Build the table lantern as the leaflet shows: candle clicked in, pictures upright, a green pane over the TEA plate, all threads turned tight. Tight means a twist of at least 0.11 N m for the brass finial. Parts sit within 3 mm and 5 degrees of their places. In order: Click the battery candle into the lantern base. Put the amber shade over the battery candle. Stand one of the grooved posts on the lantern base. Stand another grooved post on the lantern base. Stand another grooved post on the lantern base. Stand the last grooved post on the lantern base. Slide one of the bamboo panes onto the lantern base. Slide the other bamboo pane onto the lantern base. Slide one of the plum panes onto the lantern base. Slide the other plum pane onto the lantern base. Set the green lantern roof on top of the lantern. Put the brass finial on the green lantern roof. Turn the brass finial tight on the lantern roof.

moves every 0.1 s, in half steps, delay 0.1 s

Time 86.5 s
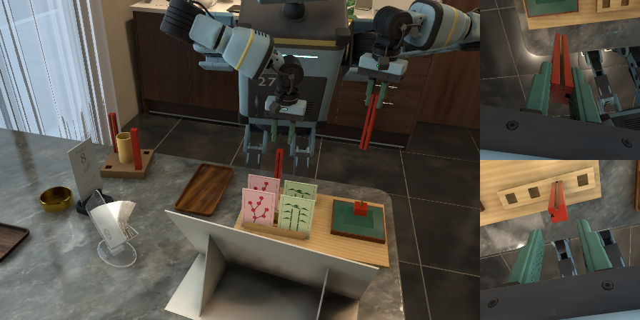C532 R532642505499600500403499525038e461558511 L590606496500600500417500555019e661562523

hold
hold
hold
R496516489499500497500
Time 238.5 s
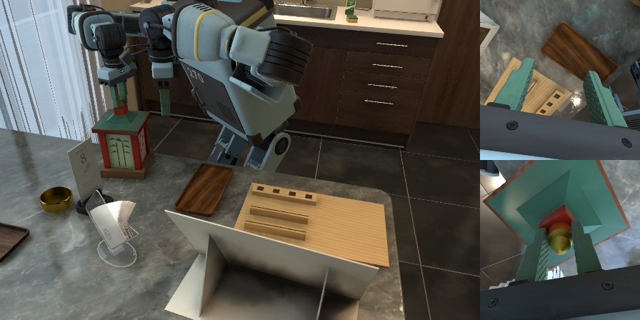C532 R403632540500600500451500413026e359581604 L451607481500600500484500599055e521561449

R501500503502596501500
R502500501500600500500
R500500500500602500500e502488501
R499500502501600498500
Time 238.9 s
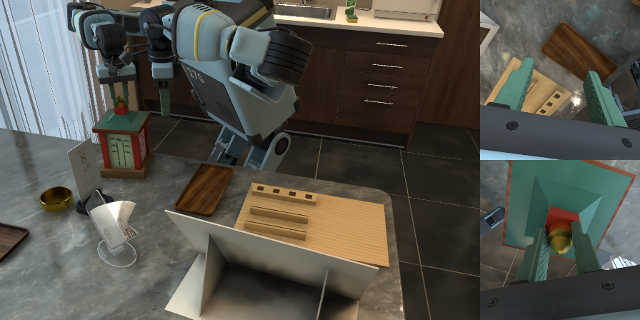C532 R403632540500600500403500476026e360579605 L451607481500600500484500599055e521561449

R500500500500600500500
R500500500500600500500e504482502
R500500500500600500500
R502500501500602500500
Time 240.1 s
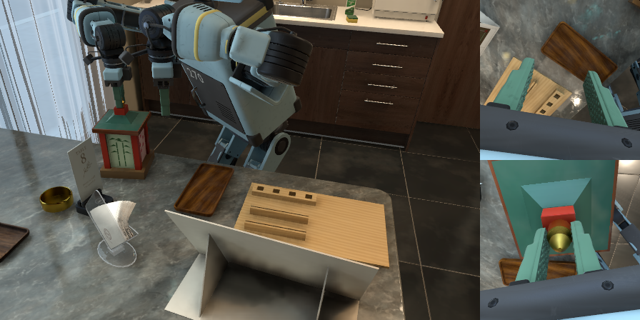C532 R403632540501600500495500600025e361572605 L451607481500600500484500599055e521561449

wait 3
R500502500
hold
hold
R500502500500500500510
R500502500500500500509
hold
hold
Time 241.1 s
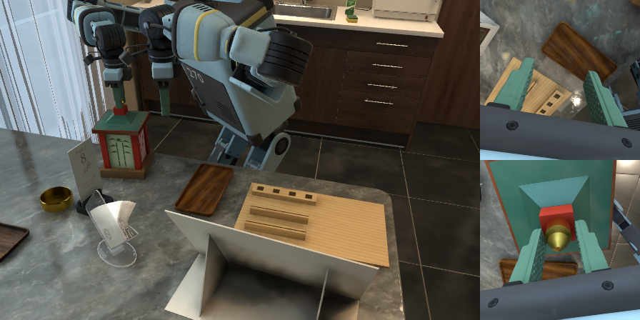C532 R403632540501600500495500600034e361572605 L451607481500600500484500599055e521561449

R500500500500484500500
R500500500500458500500
R500500500500432500500
R500500500500414500500e498508499
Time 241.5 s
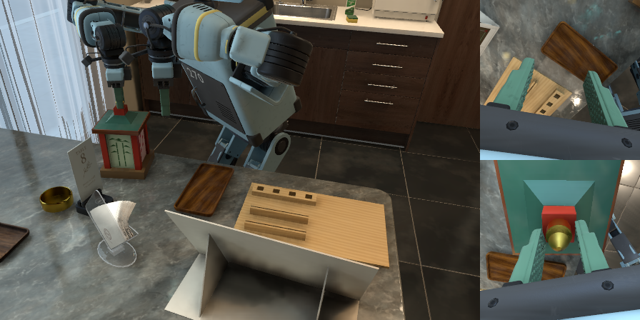C532 R403632540500600500467500594034e361573605 L451607481500600500484500599055e521561449

R500500500500404500500
R500500500500402500500
R500500500500400500500
R500498500500400500500e497508501
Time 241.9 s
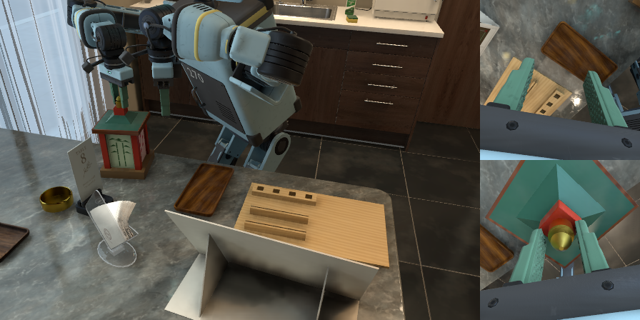C532 R403632540500600500412500547034e360576605 L451607481500600500484500599055e521561449

R500500500501402498500
R500500500501402498500
R500500500500402500500e497510501
R500500500500402500500
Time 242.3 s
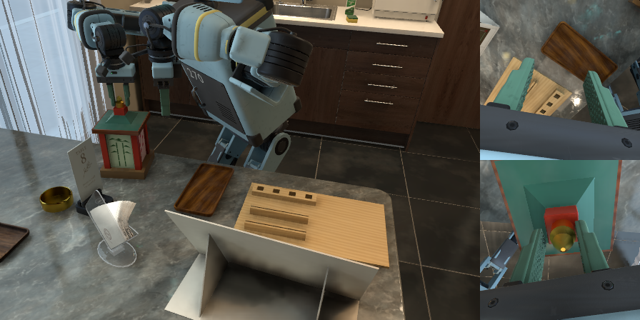C532 R403632540500600500403500475034e360579604 L451606481500600500484500599055e521561449

R500500500500402500500
R500502500500402500500e497512501
R500500500500406500500
R500500500501414498500
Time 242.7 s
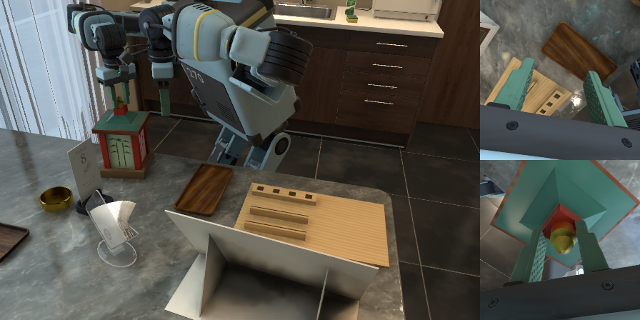C532 R403632540500600500445500417034e359581604 L451607481500600500484500599055e521561449

R500500500501436498500
R498500499500470500500
R500500500
hold
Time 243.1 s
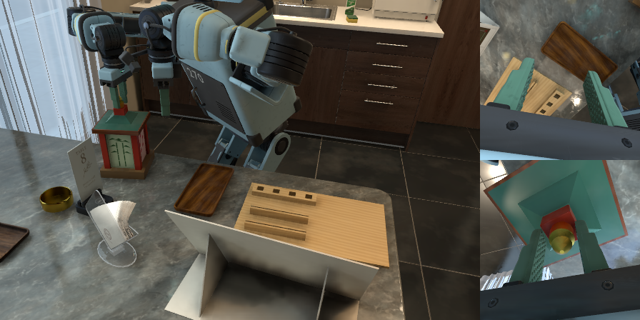C532 R403632540500600501471501404034e359583604 L451607481500600500484500599055e521561449

hold
R500500500500500500492
hold
R500500500500500500492
R500500500500500500492
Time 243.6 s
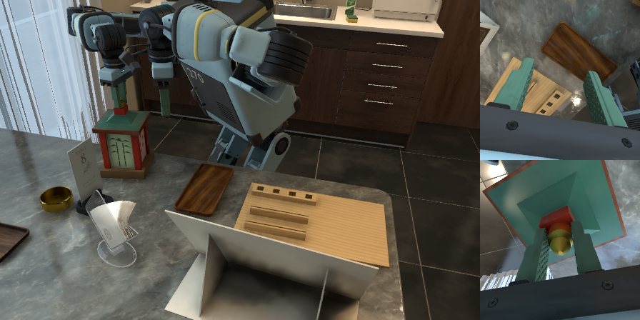C532 R403632540500600501471501404026e359583604 L451607481500600500484500599055e521561449

hold
R500500500500500500492
R500500500500516500500e502488501
R500500500500544500500
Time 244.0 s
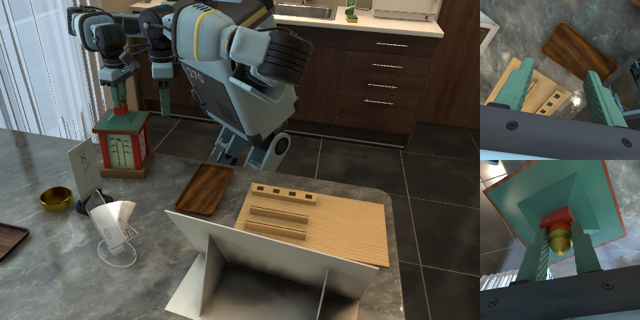C532 R403632540500600500467500406025e359582604 L451607481500600500484500599055e521561449

R500500500500570500500
R499500502500588500500
R499500502502598501500
R499500502502600501500e503484499
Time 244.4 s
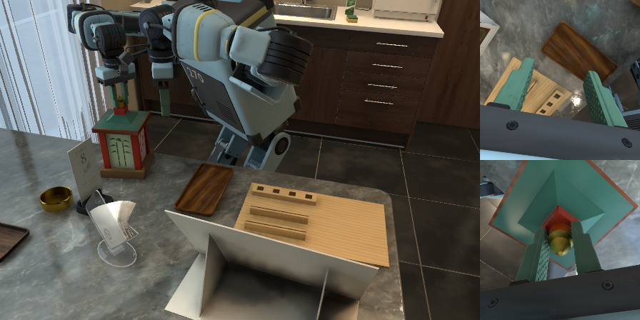C532 R403632540500600500419500441025e359580604 L451607481500600500484500599055e521561449

R500500500500600500500
R502500501500602500500
R502500501500602500500e502488501
R500500500500600500500
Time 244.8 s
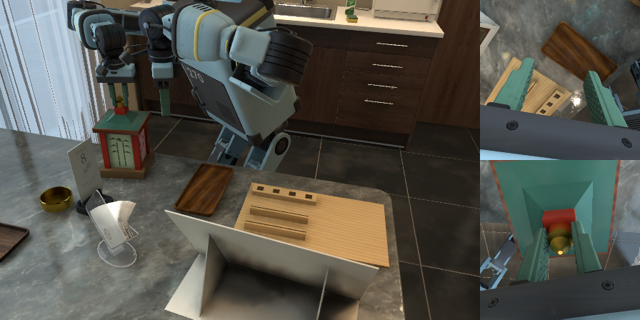C532 R403632540500600500401500512025e360577605 L451607481500600500484500599055e521561449

R500500500500600500500
R502500501500602500500e504482500
R500500500500602500500
R500500500500600500500
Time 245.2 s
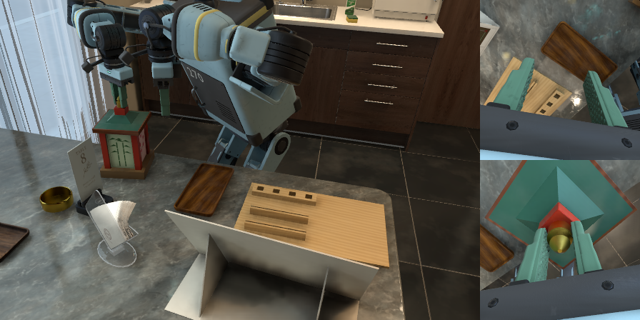C532 R403632540500600500435500576025e360574605 L451606481500600500484500599055e521561449

R500500500500596500500
R500500500499588502500e503482499
R500500500499566502500
R500500500500530500500
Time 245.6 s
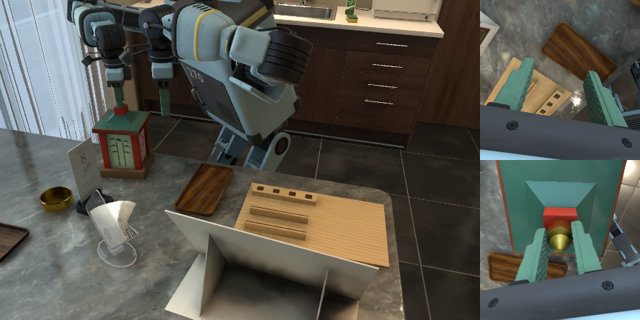C532 R403632540500600500492500600025e361572605 L451607481500600500484500599055e521561449

hold
R500498500500502500500
hold
hold
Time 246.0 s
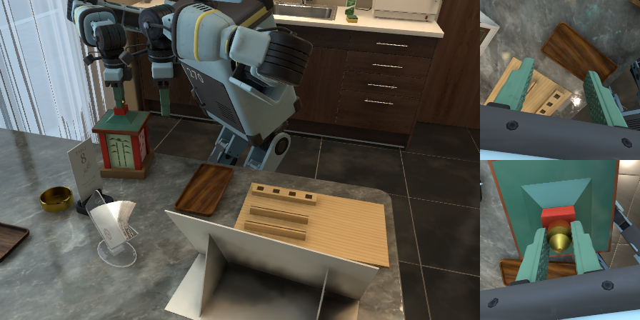C532 R403632540500600500495500600025e361572605 L451607481500600500484500599055e521561449

R500498500500500500510
R500498500500500500509
hold
hold
R500502500500486500500
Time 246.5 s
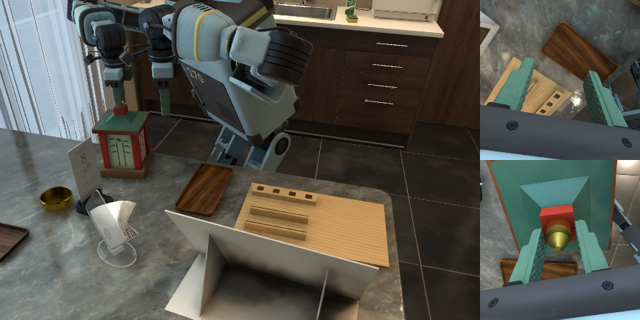C532 R403632540500600500495500600034e361571605 L451607481500600500484500599055e521561449

R500502500500458500500
R500500500500430500500
R500500500500412500500
R499500502500404500500e497510501
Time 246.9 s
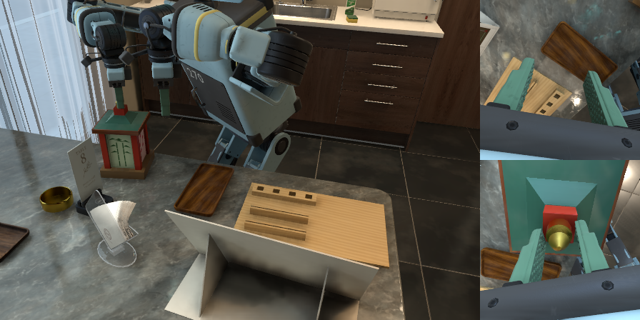C532 R403632540500600500458500591034e360574605 L451607481500600500484500599055e521561449

R500500500501402498500
R500500500500402500500
R500500500500402500500e499510497
R500500500500400500500
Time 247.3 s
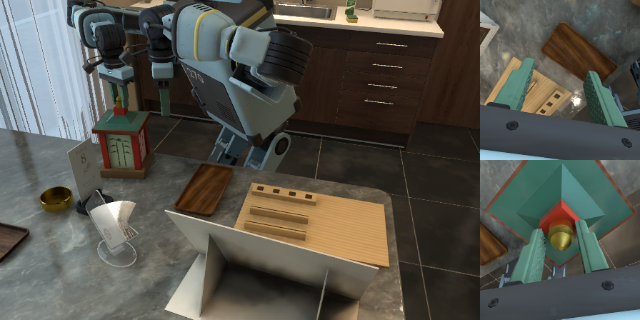C532 R403632540500600500408500539034e360577605 L451607481500600500484500599055e521561449

R500500500500400500500
R500502500500402500500
R500500500500402500500e498510499
R500500500500402500500
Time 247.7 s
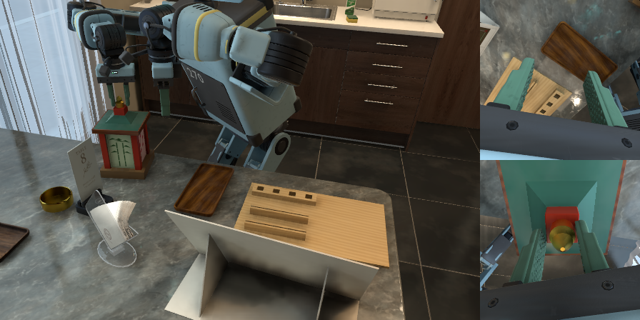C532 R403632540500600500406500466034e359580605 L451607481500600500484500599055e521561449

R500500500500400500500e501504498
R500500500500404500500
R500500500500414500500
R500502500500438500500
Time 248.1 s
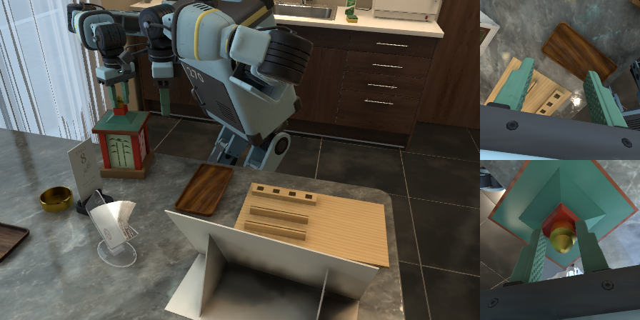C532 R403632540500600500453500412034e359582604 L451607481500600500484500599055e521561449

R500500500500472500500
R500500500
R500500500500500500500
hold
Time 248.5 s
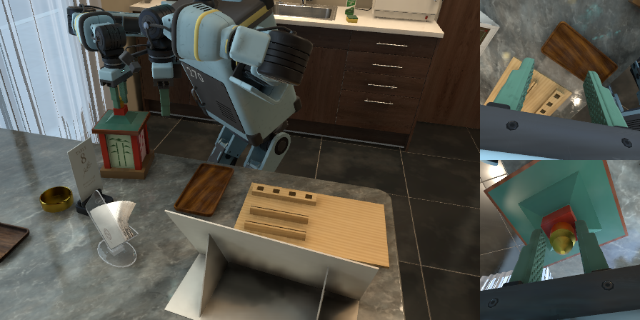C532 R403632540500600500471500404034e359582604 L451607481500600500484500599055e521561449

R500500500500500500492
hold
R500500500500500500492
R500500500500500500492
hold
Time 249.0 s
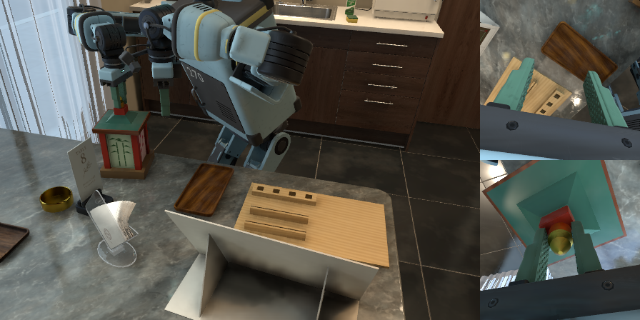C532 R403632540500600500471500404026e359582604 L451607481500600500484500599055e521561449

R500500500500500500492
R500500500500516500500
R500500500500544500500
R500500500500570500500e499492502
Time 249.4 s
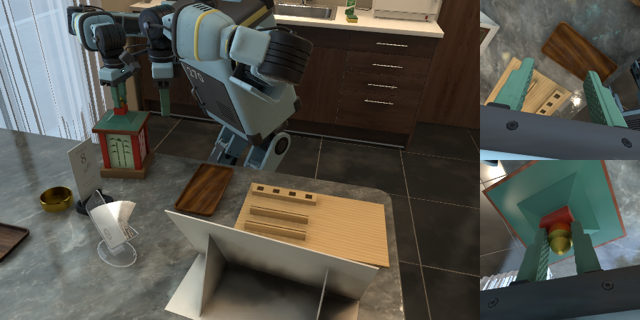C532 R403632540500600500467500406025e359582604 L451607481500600500484500599055e521561449

R499500502502588501500
R501500503502598501500
R500500500500600500500e504482502
R500500500500600500500
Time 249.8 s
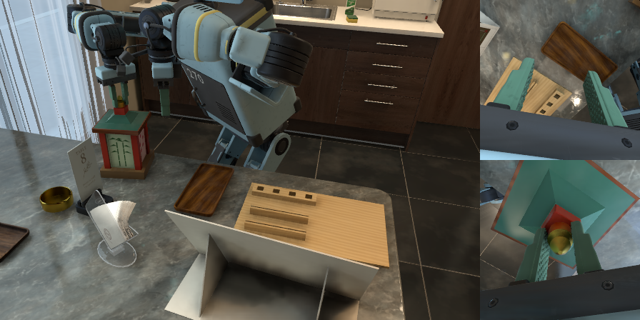C532 R403632540500600500414500449025e360579604 L451606481500600500484500599055e521561449

R500500500500600500500
R502500501500602500500
R502500501500600500500e502486501
R502500501500600500500
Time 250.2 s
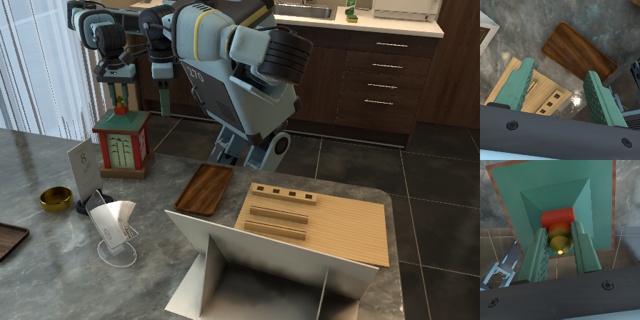C532 R403632540500600500401500512025e360578605 L451607481500600500484500599055e521561449

R500500500500600500500
R500500500500602500500e504482502
R500500500500602500500
R500500500499596502500
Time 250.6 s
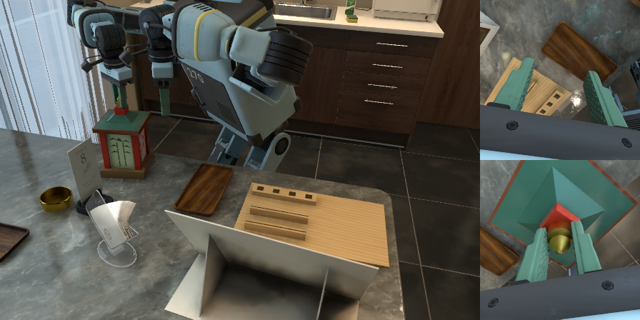C532 R403632540500600501443500582025e360574605 L451606481500600500484500599055e521561449

R500500500500588500500
R500498500500564500500
R498498499500530500500
hold
